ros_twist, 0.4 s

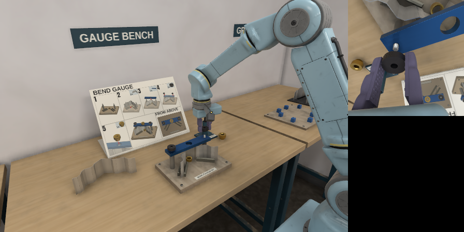R 529 72 137, 1 0 -100, 18 98 0, 29. Camera -10 550 492, 77 -51 -39, -56 -83 -3

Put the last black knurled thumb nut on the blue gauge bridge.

twist: {linear: {x: -0.001, y: -0.001, z: -0.014}, angular: {x: 0.00, y: 0.00, z: 0.02}}
gripper: {position: 0.000}
